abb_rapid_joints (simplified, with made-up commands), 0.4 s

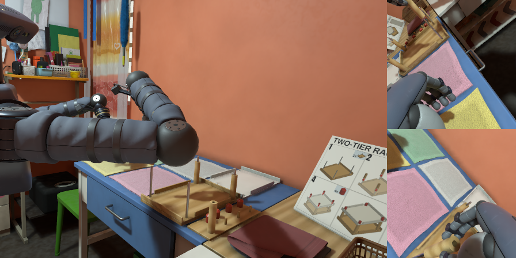R joints 90 47 -67 123 72 -87 53, 480 -122 212, 0 0 -100, 94 35 0, 14, tips 14 30 124, 24 59 125, 6 59 125, -10 43 56, -22 42 51. L joints 58 57 -46 99 105 -86 -51, 489 245 103, 0 0 -100, -4 100 0, 50, tips 15 -15 124, 21 -79 125, 4 -79 125, -12 -80 122, -28 -82 109. Torso joints 573. Base. Camera -44 -883 432, 67 72 -18, 74 -67 7
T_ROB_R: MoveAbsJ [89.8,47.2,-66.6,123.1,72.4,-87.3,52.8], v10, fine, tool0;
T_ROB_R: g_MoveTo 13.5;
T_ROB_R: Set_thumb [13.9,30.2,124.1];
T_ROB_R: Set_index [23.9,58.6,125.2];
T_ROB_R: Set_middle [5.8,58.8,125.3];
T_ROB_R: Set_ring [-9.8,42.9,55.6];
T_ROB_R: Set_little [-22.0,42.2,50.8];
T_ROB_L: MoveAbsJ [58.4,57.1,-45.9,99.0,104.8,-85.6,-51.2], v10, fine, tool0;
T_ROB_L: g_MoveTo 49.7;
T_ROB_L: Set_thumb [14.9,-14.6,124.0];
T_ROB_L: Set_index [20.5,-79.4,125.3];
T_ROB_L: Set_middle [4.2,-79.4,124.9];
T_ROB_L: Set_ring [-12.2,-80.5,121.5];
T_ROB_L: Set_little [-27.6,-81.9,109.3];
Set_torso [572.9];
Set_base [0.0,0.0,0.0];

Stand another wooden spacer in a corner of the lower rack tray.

T_ROB_R: MoveAbsJ [89.5,46.5,-67.6,122.6,71.5,-87.9,52.4], v30, fine, tool0;
T_ROB_R: g_MoveTo 0.0;
T_ROB_R: Set_thumb [14.1,38.9,122.0];
T_ROB_R: Set_index [23.0,54.2,123.6];
T_ROB_R: Set_middle [5.7,53.3,122.9];
T_ROB_R: Set_ring [-9.9,43.1,55.2];
T_ROB_R: Set_little [-21.4,41.7,50.9];
T_ROB_L: MoveAbsJ [58.4,57.1,-45.9,99.0,104.8,-85.6,-51.1], v10, fine, tool0;
T_ROB_L: g_MoveTo 49.9;
T_ROB_L: Set_thumb [14.8,-14.8,124.0];
T_ROB_L: Set_index [20.6,-79.2,125.3];
T_ROB_L: Set_middle [4.2,-79.3,124.9];
T_ROB_L: Set_ring [-12.3,-80.3,121.5];
T_ROB_L: Set_little [-27.6,-82.3,109.1];
